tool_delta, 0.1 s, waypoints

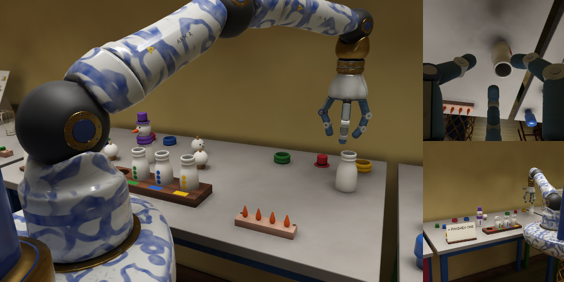R 314 251 779, -1 100 2, 64 3 -77, 52, tips 0 -34 147, 29 17 147, -29 17 147. Base. Camera 392, -1 31 95, 100 4 0

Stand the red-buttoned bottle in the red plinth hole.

R494515510505499530501t500500500i500500500m500501500 B500500500
